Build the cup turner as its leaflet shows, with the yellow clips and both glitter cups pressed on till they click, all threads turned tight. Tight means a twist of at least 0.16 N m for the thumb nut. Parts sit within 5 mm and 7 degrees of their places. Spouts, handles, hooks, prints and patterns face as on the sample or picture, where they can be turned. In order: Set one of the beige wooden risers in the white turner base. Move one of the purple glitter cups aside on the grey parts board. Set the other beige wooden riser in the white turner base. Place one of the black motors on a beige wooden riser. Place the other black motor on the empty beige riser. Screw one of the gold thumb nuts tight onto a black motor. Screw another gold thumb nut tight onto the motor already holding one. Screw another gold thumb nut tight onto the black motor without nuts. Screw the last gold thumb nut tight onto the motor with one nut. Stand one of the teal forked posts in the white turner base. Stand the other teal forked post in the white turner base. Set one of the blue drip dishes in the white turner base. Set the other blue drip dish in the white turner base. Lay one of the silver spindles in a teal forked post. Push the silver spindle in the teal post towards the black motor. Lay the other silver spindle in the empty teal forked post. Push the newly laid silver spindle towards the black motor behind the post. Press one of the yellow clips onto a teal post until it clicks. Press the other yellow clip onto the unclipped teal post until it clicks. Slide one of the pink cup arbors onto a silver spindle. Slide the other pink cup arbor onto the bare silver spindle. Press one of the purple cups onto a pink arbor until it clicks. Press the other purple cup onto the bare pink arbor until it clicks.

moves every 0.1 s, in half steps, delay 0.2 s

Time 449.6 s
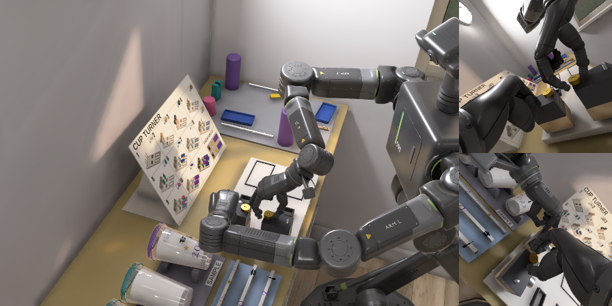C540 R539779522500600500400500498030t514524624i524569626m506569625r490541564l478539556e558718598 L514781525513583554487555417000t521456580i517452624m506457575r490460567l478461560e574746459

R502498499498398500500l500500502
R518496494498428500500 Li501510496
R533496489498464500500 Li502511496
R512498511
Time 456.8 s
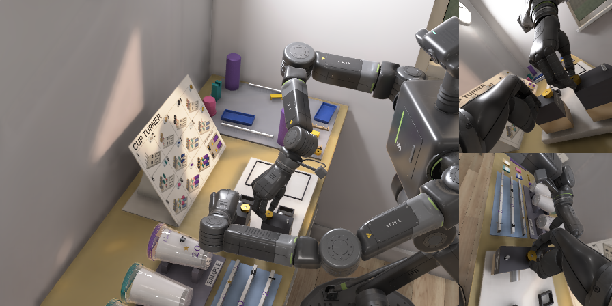C540 R539779523498600500422499438012t515533623i522564625m506556622r490543556l478542551e560712616 L515780525513584553487555417000t521456580i517453624m506457575r490460567l478461560e574746459

R504500493m499498500
Rt510526489i499482494
R504500491t504509497i500494498m501500500 Li499505498
R505498489499500498500t500499500i500501500m501501500
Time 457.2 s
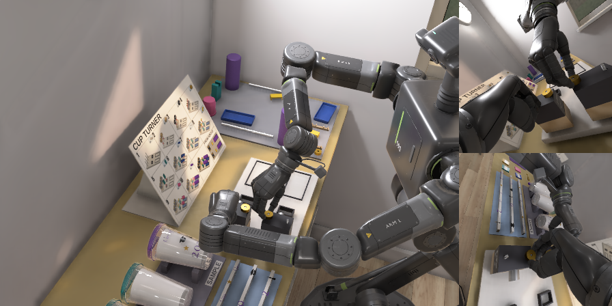C540 R539779524498600500422499438010t516534623i522565625m505553621r490543556l478542551e560712616 L515781524513584553487555417000t521456580i517452625m506457575r490460567l478461560e574746459

Rt500499500m501502500
Rt501499500i499502500m500503500
Rt501499500i500502500m500503500
Rt501495500i500506500m500509501r500499501l500499501
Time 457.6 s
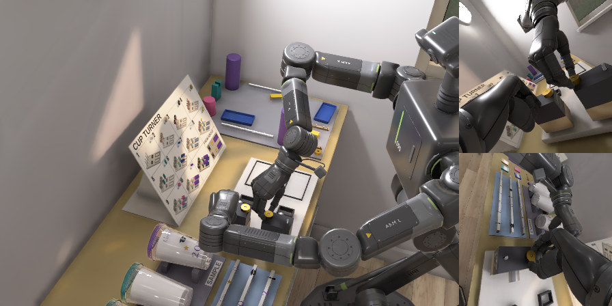C540 R539779523499600500421499438015t514530624i522566625m506554621r490543556l478542551e560712616 L515780525513584553487555417000t521456580i517452625m506457575r490460567l478461560e574746459

Rt502489500i501510500m501519503r500497503l500500503
Rt502488500i501507500m501522504r500498506l500499504
R500502500500500498500t500493500i502503500m501517503r500499504l501498506
Rt499499500i501499500m500504501r500500503
